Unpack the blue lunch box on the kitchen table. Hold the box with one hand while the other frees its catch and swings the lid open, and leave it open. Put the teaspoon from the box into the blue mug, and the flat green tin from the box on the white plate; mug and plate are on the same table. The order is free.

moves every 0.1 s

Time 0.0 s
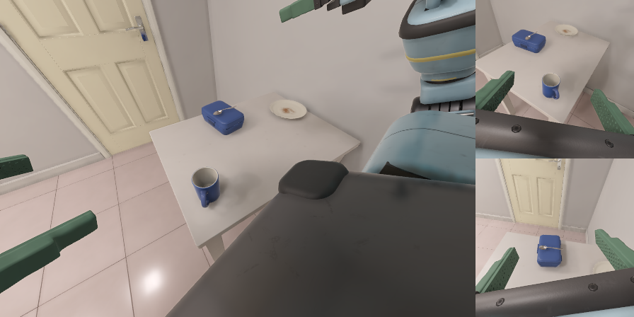C547 R534509367440536572567473569110e613551326 L454540273541541581586512450110e397580198

R500500500500500500478
R498503502499501501500
R494508504497503502500
R488517508495506503500
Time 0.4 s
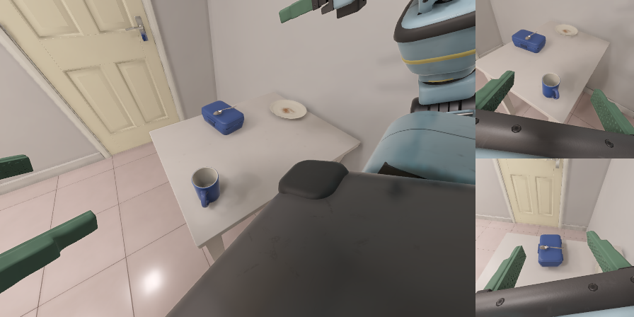C547 R532511368442537572570476568088e613551326 L454540273541541581586512450110e397580198

R481525512493510505500
R477531515490512506500
R477533516489513506500
R477533516489514507500
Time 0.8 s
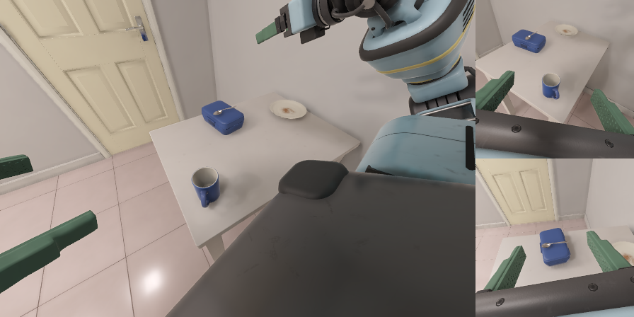C547 R522525374452543576582492556088e612547327 L454540273541541581586512450110e397580198

R477532515489513507500
R478532514489513507500
R479531514489514507500
R479530514489514507500
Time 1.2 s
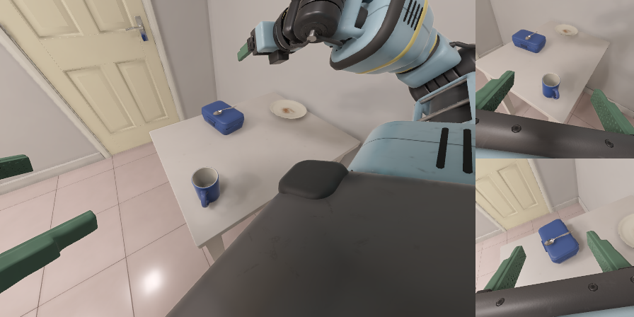C547 R512539381463551577592509538088e607535330 L454540273541541581586512450110e397580198

R479530514489513507500
R479530513489513507500
R479530513489514507500e471476511
R479530513489514507500e469482512
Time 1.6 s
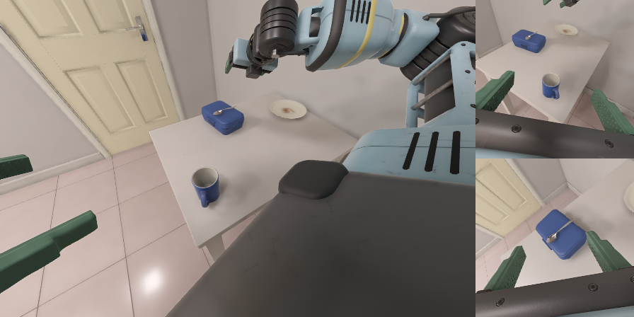C547 R503551387472561575596523516088e596523334 L454540273541541581586512450110e397580199

R478530513489514507500
R479529513489513507500
R479529512489513507500
R479529512489513507500
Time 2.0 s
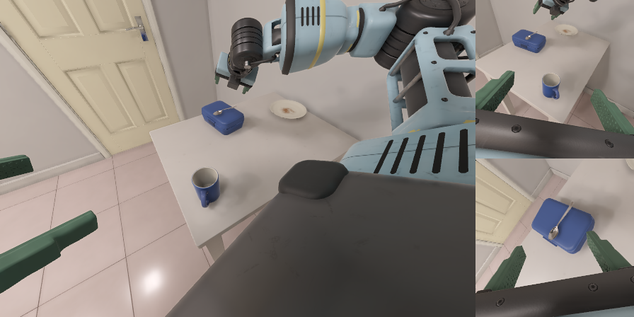C547 R494565392480570568594534492088e582518339 L454540273541541581586512450110e397580198

R478530512489514507500
R478530513489514507500
R478530513490513507500
R477530513490513507500
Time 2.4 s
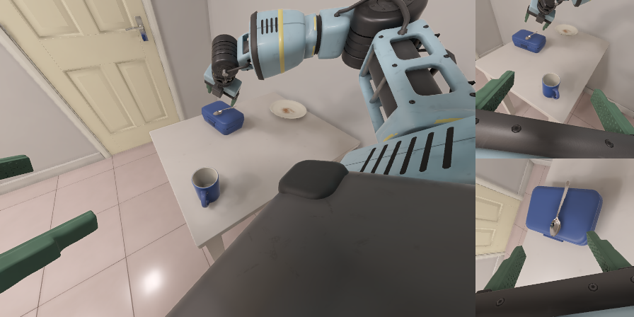C547 R485576397485578561587540470088e566518343 L454540273541541581586512450110e397580198

R477531512489513507500
R476531513489513507500
R475532514489513507500
R475532514490513507500e463525503
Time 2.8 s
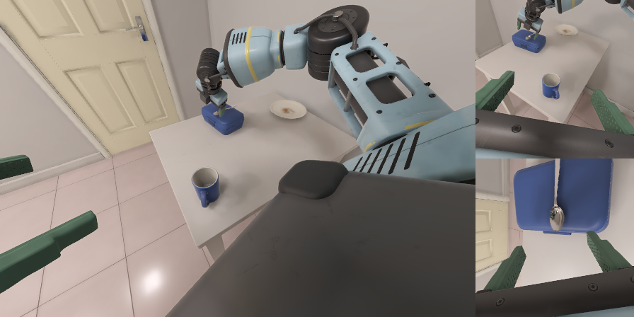C547 R473592404488587548572541444088e549524345 L454540273541541581586512450110e397580198

R476531513491512507500e464528502
R481526511492510505500
R486518508495507504500
R492510504497504502500
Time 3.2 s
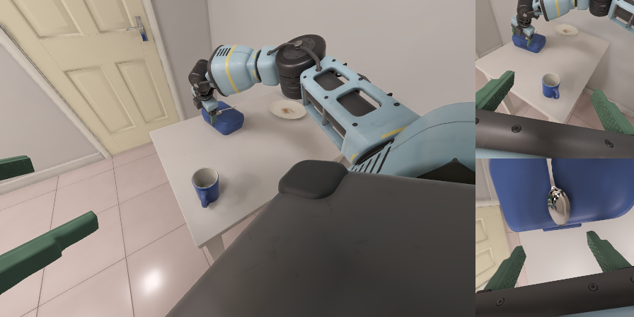C547 R465602408488591540561539431088e536535344 L454540273541541581586512450110e397580198

hold
hold
hold
R500501501
R500507501
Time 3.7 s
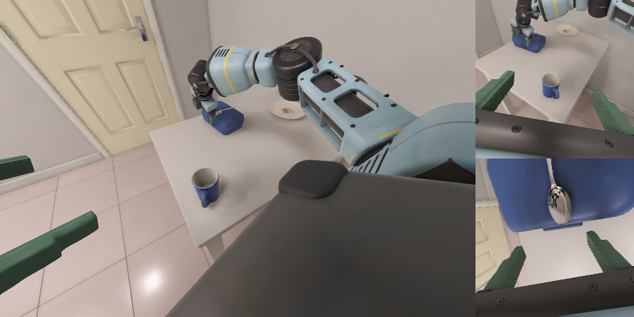C547 R465602408488591540561539431088e534536344 L454540273541541581586512450110e397580198

R500514502
R501521504
R502525506
R503523507e497518500
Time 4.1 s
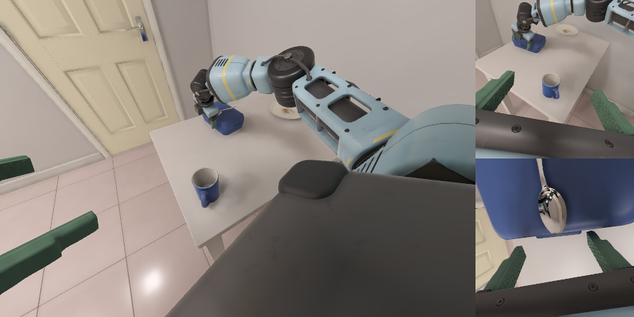C547 R465609409488591540561539431088e532540344 L454540273541541581586512450110e397580198

R503516507e500517500
R503509506e501512500
R501504504
R501502502
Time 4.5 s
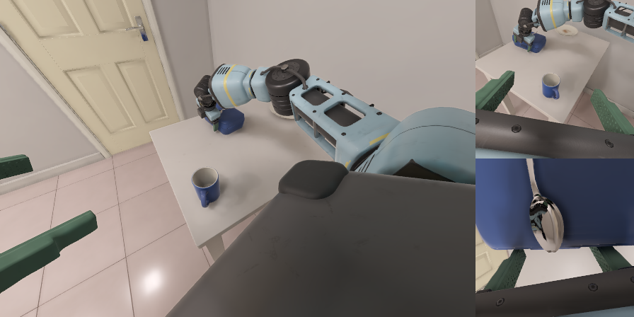C547 R466615412488591540561539431088e532545344 L454540273541541581586512450110e397580199

hold
hold
R500500500500499500497
hold
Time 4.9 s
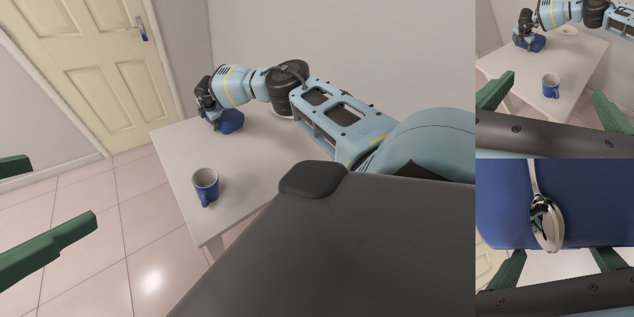C547 R466615412487591540561539431085e532545344 L454540273541541581586512450110e397580199

R500500500500500500497
hold
R500500500500500500497
hold
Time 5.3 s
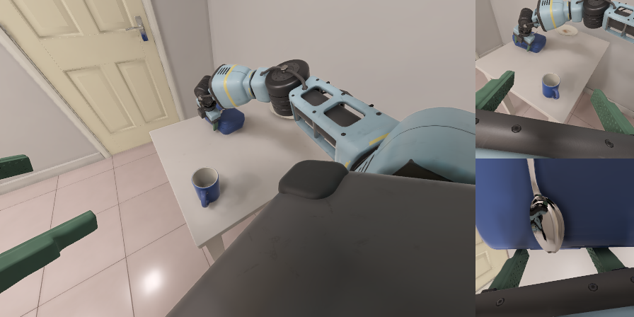C547 R466615412487591540561539431079e532545344 L454540273541541581586512450110e397580198

R500500500500500500497
hold
R500500500500500500497
hold
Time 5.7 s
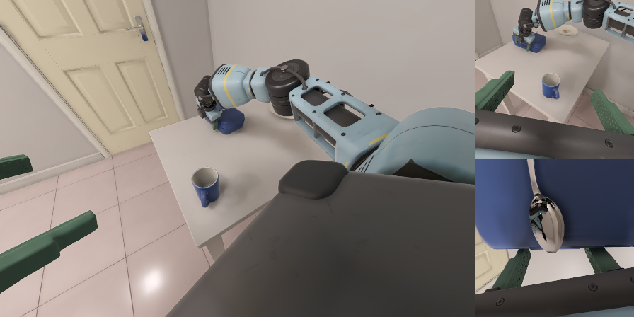C547 R466615412487591540561539431073e532545344 L454540273541541581586512450110e397580198

R500500500500500500497
hold
R500500500500500500497
hold
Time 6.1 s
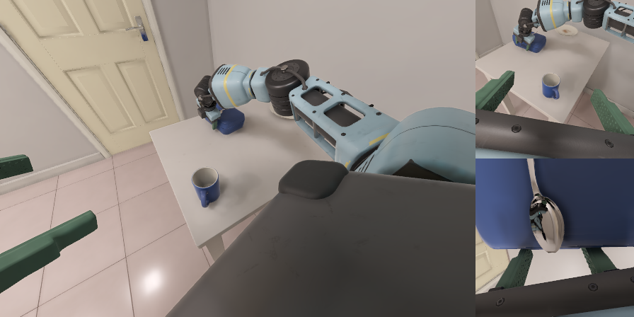C547 R466615412487591540561539431065e532545344 L454540273541541581586512450110e397580198

R500499500500500500497
hold
R500500500500500500497
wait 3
R499500497
R498500492500499500500
R498500486500498500500
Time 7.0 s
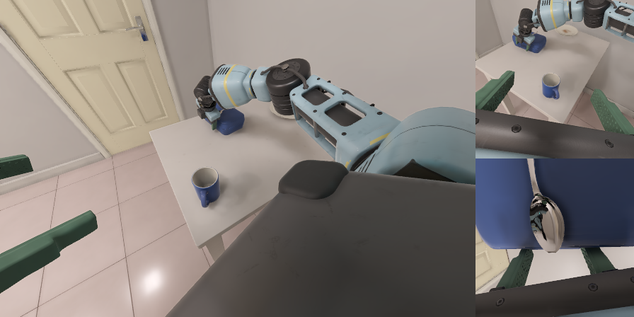C547 R466615411487591540562539431065e533545344 L454540273541541581586512450110e397580198

R497500480500497500500
R496500473500497500500
R495500468500496501500
R495500466500495501500e515493503
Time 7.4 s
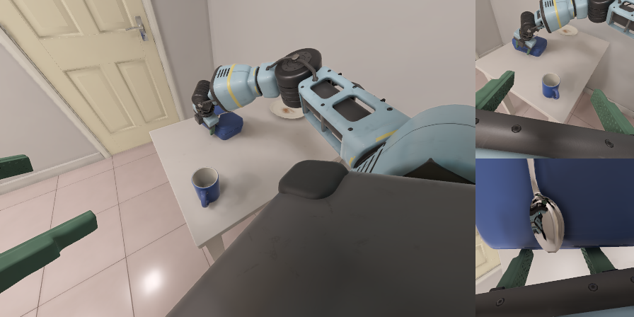C547 R464615400485591539565539435065e538540345 L454540273541541581586512450110e397580198

R494500465500495500500
R494500464500496500500
R494499464500495500500
R494499464500495500500
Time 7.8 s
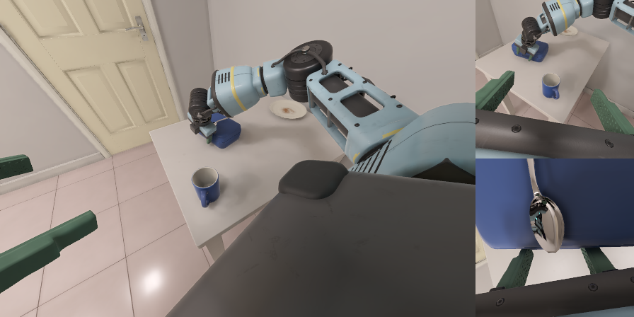C547 R462615386483591538569539439065e541537346 L454540273541541581586512450110e397580198

R494499465500495500500
R495500465500495500500
R495499467500496501500
R496499471500496500500e500499500
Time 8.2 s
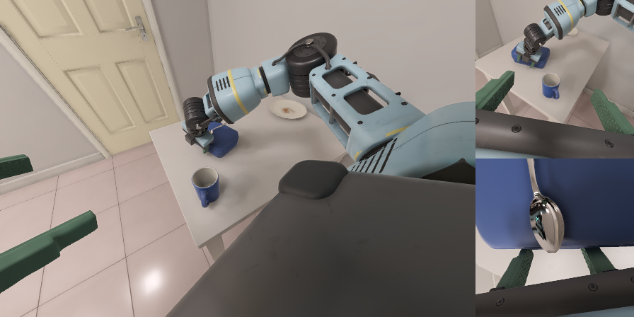C547 R460615369480591537573539444065e542534346 L454540273541541581586512450110e397580198

R496500477500497500500
R497500484500498500500
R498500489
hold
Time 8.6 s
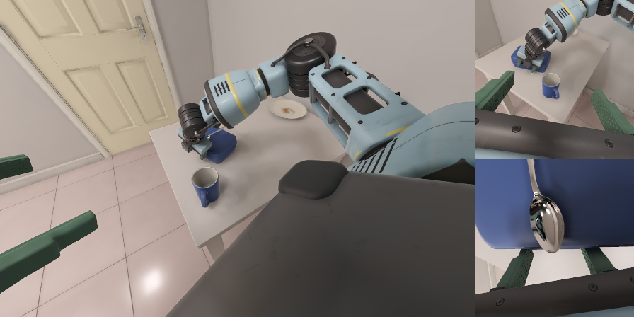C547 R459615362479591536575539447065e541534345 L454540273541541581586512450110e397580198

hold
hold
R500499500500499501513
hold
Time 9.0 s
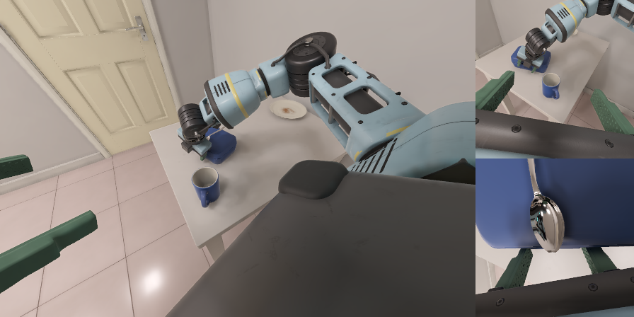C547 R459615361478591536575539447075e541534345 L454540273541541581586512450110e397580198

R500500500500500500500
hold
R500496499
R500489498
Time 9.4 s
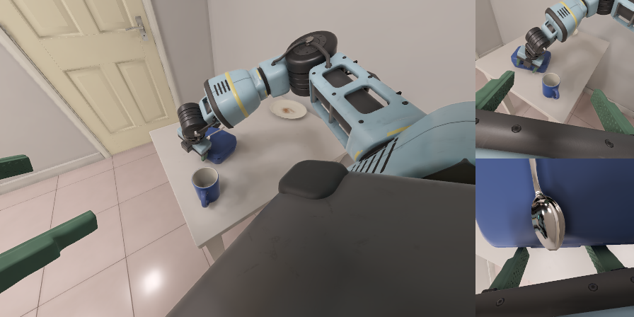C547 R459615361478591536575539447078e541533345 L454540273541541581586512450110e397580198

R500478498499500501500
R502466499496500501500
R507463503492499501500
R511468508488498502500
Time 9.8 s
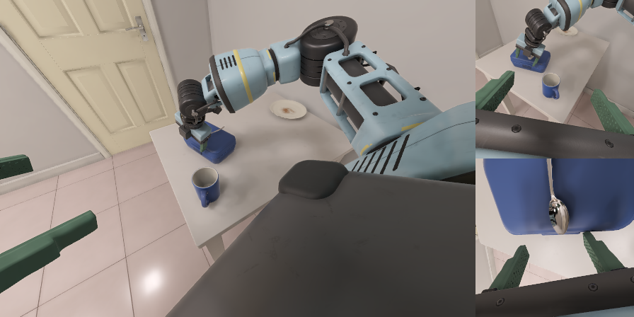C547 R460602361477592531575537445078e546528345 L454540273541541581586512450110e397580199

R515476513484498504500
R518483516482498504500e529509503
R519487517482498504500e524513503
R518489517482498504500
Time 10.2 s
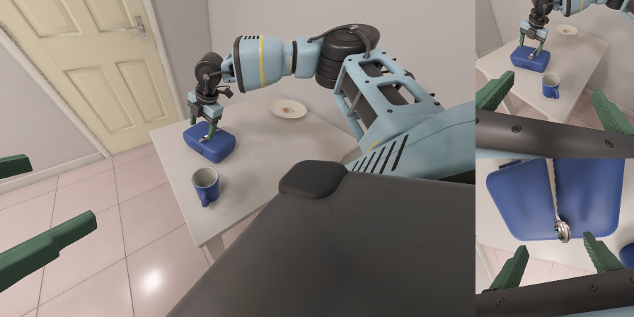C547 R468593368470595503575525439078e558530346 L454540273541541581586512450110e397580199

R517488517482498504500
R518489517482498504500
R519487518482498504500
R519486518482498504500
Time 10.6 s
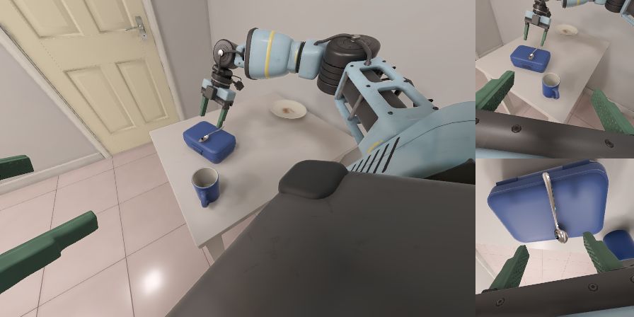C547 R476587376465590476576513436078e561534347 L454540273541541581586512450110e397580198

R518487517482497504500
R516488516483497503500
R514489514486499502500
R510492510490499502500
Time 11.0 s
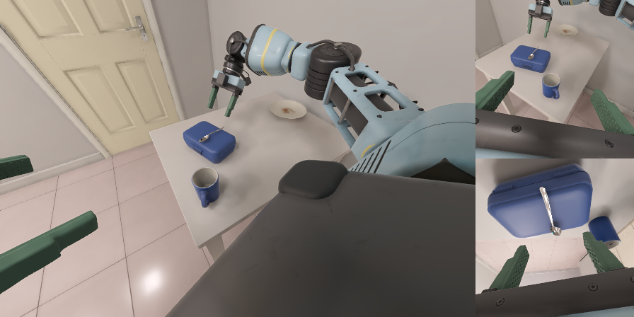C547 R483582382462581455578502437078e554537347 L454540273541541581586512450110e397580198

R506495506494499501500
hold
hold
R501500500
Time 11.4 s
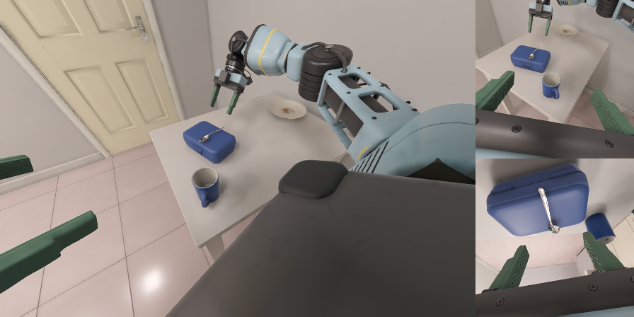C547 R484582383462579452578500438078e550538347 L454540273541541581586512450110e397580198

hold
R499503500500501500460
R497510499500501500460
R495519497500502500460e504511501
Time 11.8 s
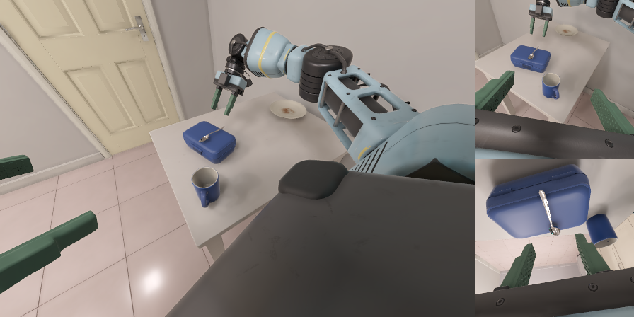C547 R483583383461579452578500437058e550539347 L454540273541541581586512450110e397580198

R493528496500503500470
R492533496500503500500
R492532496500502500500
R494526496
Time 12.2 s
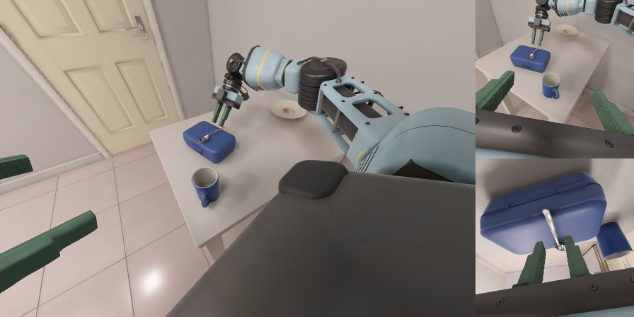C547 R480597381460579454575500434028e551544348 L454540273541541581586512450110e397580198

R496521496500501500500
R498515497
R499509499
R500505500
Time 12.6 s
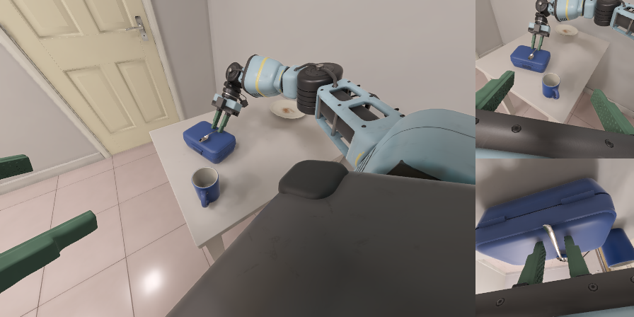C547 R479603380459579454575500433028e551547348 L454540273541541581586512450110e397580199

R500503500
hold
hold
R500503500500500500472
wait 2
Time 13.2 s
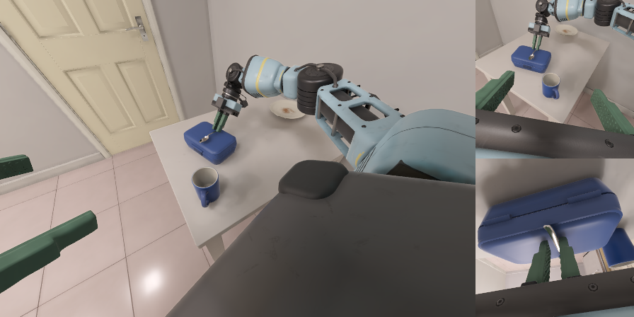C547 R478603380458578454575501433014e551547348 L454540273541541581586512450110e397580199

hold
hold
hold
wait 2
R501497499
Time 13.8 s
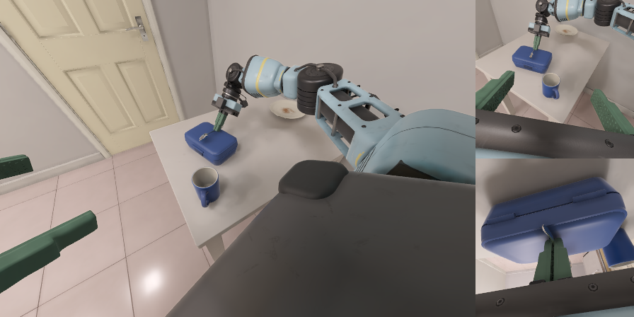C547 R478603380458578454575500433001e551547348 L454540273541541581586512450110e397580199

R501491498501500499500
R500481494504499498500
R500475488508498497500
R501475481512498496500
